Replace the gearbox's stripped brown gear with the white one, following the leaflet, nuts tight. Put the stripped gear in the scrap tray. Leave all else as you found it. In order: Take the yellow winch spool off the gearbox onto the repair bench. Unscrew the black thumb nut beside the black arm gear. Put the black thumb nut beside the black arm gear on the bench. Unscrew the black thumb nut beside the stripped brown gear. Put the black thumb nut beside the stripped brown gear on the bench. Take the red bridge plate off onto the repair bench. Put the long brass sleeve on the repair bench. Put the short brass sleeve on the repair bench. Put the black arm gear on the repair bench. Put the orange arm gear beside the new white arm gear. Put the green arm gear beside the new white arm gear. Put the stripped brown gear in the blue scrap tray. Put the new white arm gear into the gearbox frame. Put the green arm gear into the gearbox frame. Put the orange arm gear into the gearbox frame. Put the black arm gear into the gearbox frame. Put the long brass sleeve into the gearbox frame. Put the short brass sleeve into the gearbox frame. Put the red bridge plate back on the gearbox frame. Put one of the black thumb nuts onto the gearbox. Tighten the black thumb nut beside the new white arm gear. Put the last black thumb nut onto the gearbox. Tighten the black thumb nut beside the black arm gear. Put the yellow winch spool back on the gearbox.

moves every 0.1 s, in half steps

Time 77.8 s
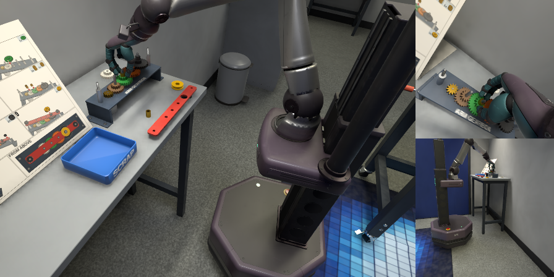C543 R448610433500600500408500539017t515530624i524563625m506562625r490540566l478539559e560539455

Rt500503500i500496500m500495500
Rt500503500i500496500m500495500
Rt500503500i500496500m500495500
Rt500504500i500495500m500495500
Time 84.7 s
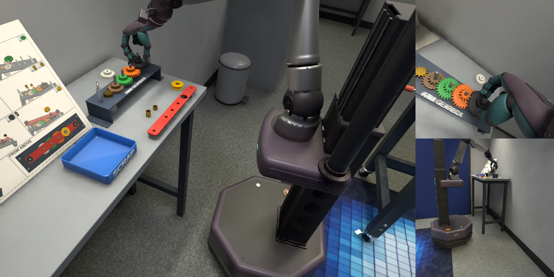C543 R456608452500600500408500539032t515523624i523571625m506570625r490540566l479539560e572537458

hold
hold
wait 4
R504496501
hold
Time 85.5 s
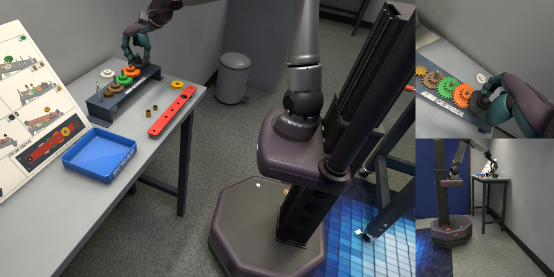C543 R456608452500600500408500539032t515523624i523571625m506570625r490540566l479539560e572537458

hold
hold
Rt500502500i500499500m500498500
Rt500505500i500496500m500495500
hold
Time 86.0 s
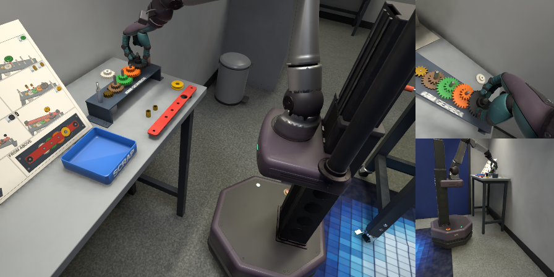C543 R456608452500600500408500539027t515526624i523568625m506567625r490540566l479539560e572537458

Rt500505500i500496500m500495500
Rt500504500i500496500m500495500
Rt500504500m500495500
Rt500504500i500496500m500495500
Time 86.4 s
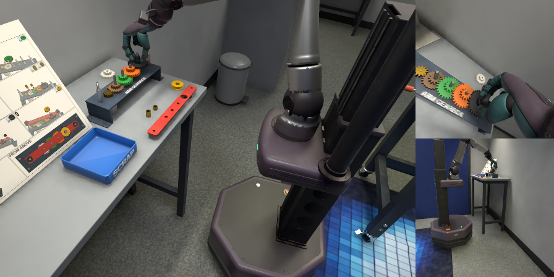C543 R456608452500600500408500539018t515530625i523564625m506562625r490540566l479539560e572537458

Rt500499500i500496500m500498500
Rm500500499
Rt500502499i500501500m500499499
Rt501510498i500500499m500496499r500500499
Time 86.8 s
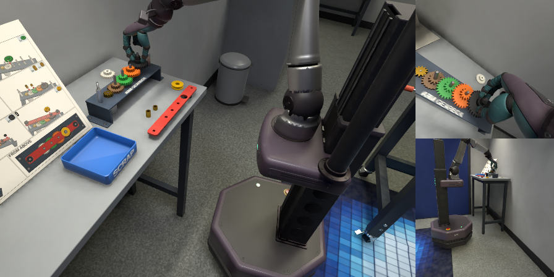C543 R456608452500600500408500539017t515530624i523562625m506561625r490540566l479539560e572537458

Rt501514497i500497499m500494499r500500497l501500497
Rt501512497m500494498
R504480501i499495499r500500497e475516519
R504452501m500494497r500500497l501501497e479514517
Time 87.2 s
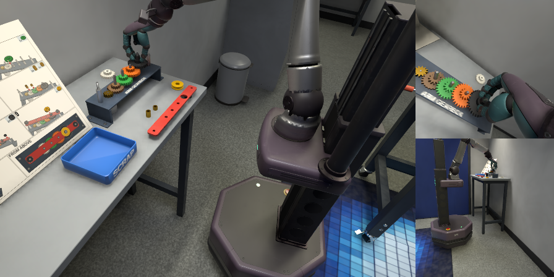C543 R456607452500600500408500539014t515532624i524562625m506561625r491540562l479539557e572537458

R504428501e482510512
R506416499t501512496m499494497r499500497e483508508
R515424495t500513496i499495498r499500497l500500498e488504502
R530436490l500500498e500500498
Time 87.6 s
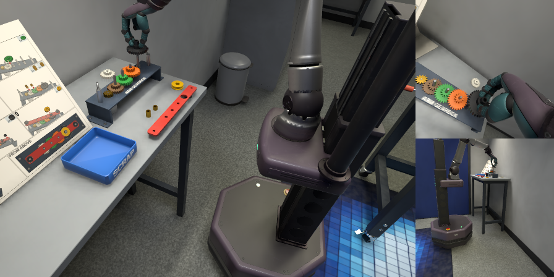C543 R457594452500600500408500539014t516532624i523562625m506560625r490540559l479540554e575536457

R561454479i499494498r500501498l500500498e528488486
R593468468m500493497r500501498l500501498e557482472
R606494461t500513496e570482471
R604522460i500493498r500501499l500501499e563490479
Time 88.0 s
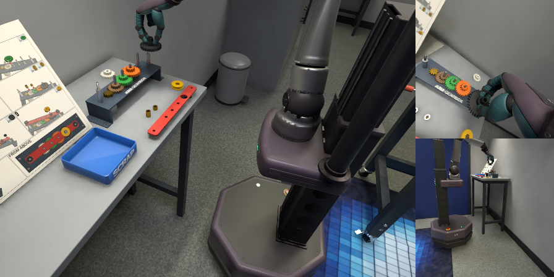C543 R470590447500600500408499539014t516532624i523562625m506560625r490541557l479541551e587532451

R587560465r500502499l500501499
R572594473
R553618481
R538632488498500498500
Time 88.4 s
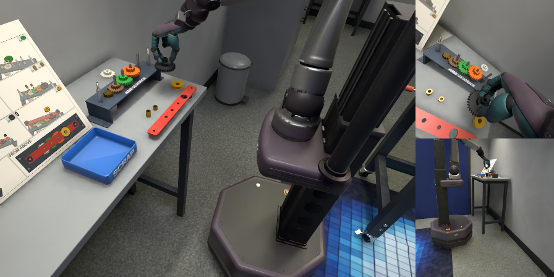C543 R480605442500600500408499539013t515532624i524562625m506560625r490543556l478541551e595531449

R525628495e447488470
R518616498500500500500e433490473
R512592499e433494483
R510568500
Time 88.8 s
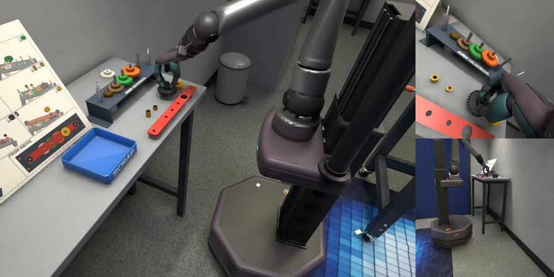C543 R481625442500600500408500539013t515532624i524562625m506560625r490543556l478541551e589529441

R508540500
R508518500
hold
hold
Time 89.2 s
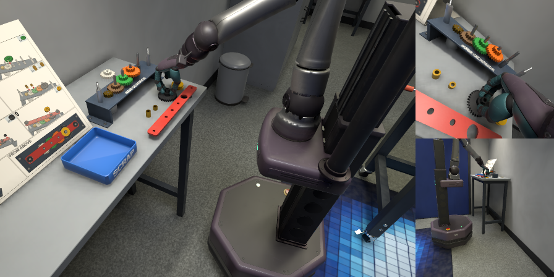C543 R481629442500600500408500539013t515532624i524562625m506560625r490543556l478541551e585528440

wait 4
R504494501
hold
hold
hold
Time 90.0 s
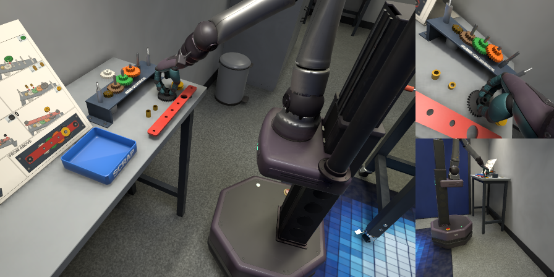C543 R481629442500600500408500539013t515532624i524562625m506560625r490543556l478541551e585528440

R508496500t500512497i499494499
Rt500505499i499498500m500497499
Rt500499500i500501500m500501500
Rt500498500i500503500m500503500
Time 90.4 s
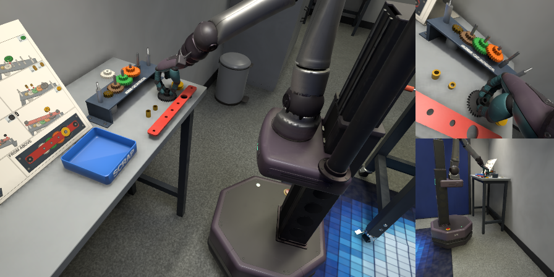C543 R481629442500600500408500539015t515531625i524562625m506561625r490543556l478541551e585528440

R506494501t500496500i500505500m500505500
Rt500489500i500512500m500512500r500498502l500499501
Ri500508500r500498506l500498505
Rt500493500r500500505l500499504
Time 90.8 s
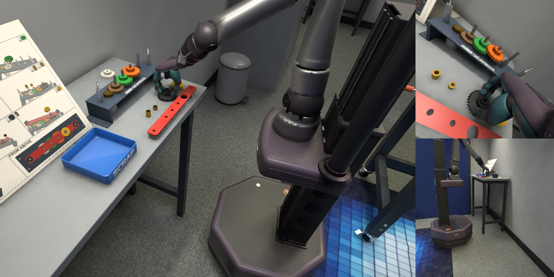C543 R481629442500600500408500539034t515522625i524572625m506571625r490541558l478540552e585528440

Rr500499503l501498504
Rr500500502l501499504
Rr500500502l501499504
Rr500500502l500501503
